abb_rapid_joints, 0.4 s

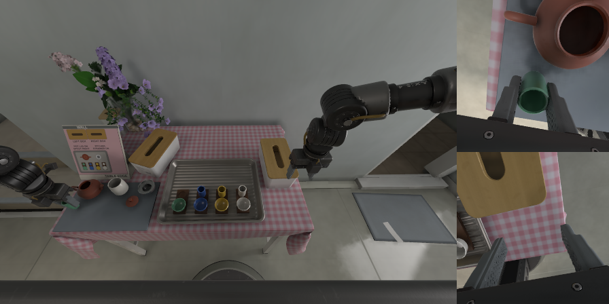R joints 107 36 -122 120 -64 2 -11, 451 -256 162, 0 0 -100, 4 -100 0, 68. L joints 91 77 -120 90 -61 0 -77, 388 607 56, 0 0 -100, 0 -100 0, 31. Torso joints 731. Base. Head 0 50. Camera 128 1 674, 64 0 -77, 0 -100 0
T_ROB_R: MoveAbsJ [107.2,35.5,-122.0,120.2,-64.2,1.7,-11.1], vmax, fine, tool0;
T_ROB_R: g_MoveTo 68.3;
T_ROB_L: MoveAbsJ [91.4,76.9,-120.3,90.3,-61.0,0.2,-76.8], vmax, fine, tool0;
T_ROB_L: g_MoveTo 30.6;
Set_torso [731.4];
Set_base [0.0,0.0,0.0];
Set_head [0.0,49.9];

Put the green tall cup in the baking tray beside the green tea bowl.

T_ROB_R: MoveAbsJ [107.1,35.5,-122.0,120.1,-64.2,1.7,-11.2], vmax, fine, tool0;
T_ROB_L: MoveAbsJ [98.4,78.5,-115.6,98.5,-72.8,-0.8,-70.6], vmax, fine, tool0;
T_ROB_L: g_MoveTo 0.4;
Set_head [0.1,49.9];
